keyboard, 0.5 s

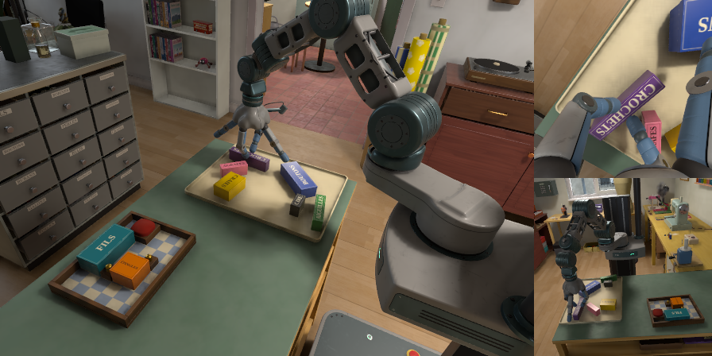R -10 550 913, 0 100 0, -48 0 -88, 19, tips 0 -18 158, 124 0 138, 0 20 158, -124 0 138. Base. Camera 605, 5 58 81, 100 -8 0

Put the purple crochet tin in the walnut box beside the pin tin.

> x19 thumb 0 6 -3 index -4 0 4 middle 0 -9 -4 ring 4 0 5
